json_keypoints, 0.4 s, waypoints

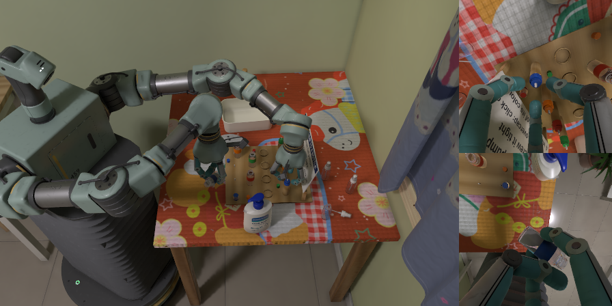R 472 141 245, 7 -9 -99, 8 -99 9, 28, tips 0 28 102, 19 5 151, -18 4 150. L 633 333 112, 0 1 -100, -80 -61 0, 33, tips 0 25 146, 21 -12 147, -21 -12 147. Base. Camera 836 -369 1102, -33 54 -77, 87 48 -3
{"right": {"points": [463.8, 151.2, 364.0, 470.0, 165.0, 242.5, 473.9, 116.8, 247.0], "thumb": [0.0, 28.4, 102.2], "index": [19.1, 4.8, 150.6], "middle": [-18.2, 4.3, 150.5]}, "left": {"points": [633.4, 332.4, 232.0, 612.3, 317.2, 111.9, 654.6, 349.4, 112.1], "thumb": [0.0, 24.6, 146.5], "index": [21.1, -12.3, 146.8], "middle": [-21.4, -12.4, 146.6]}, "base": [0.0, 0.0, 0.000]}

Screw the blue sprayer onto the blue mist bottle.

{"right": {"points": [425.8, 136.0, 354.3, 453.4, 167.8, 240.7, 473.1, 140.4, 242.8], "thumb": [0.0, 28.3, 102.3], "index": [0.3, 0.6, 143.3], "middle": [0.0, 0.6, 143.3]}, "left": {"points": [633.5, 333.0, 231.6, 612.2, 317.5, 111.5, 654.9, 350.1, 111.7], "thumb": [0.0, 24.9, 146.9], "index": [20.2, -11.4, 146.4], "middle": [-21.4, -12.4, 146.4]}, "base": [-0.1, 0.1, 0.000]}
